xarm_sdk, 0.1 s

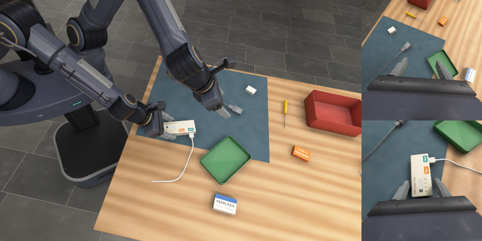R 465 343 21, 24 64 -73, 93 -37 -2, 68. L 541 483 186, 23 57 -79, 93 -37 0, 76. Camera 800 150 708, -43 30 -85, 48 87 6
right.set_servo_cartesian([464.6, 343.5, 20.9, -178.4, -42.8, 67.3])
right.set_gripper_position(522)
left.set_servo_cartesian([541.1, 483.1, 186.4, -179.8, -37.9, 68.0])
left.set_gripper_position(586)

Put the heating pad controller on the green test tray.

right.set_servo_cartesian([463.0, 338.9, 37.3, -178.4, -42.9, 67.3])
left.set_servo_cartesian([541.1, 483.2, 186.3, -179.8, -38.0, 68.0])
left.set_gripper_position(617)
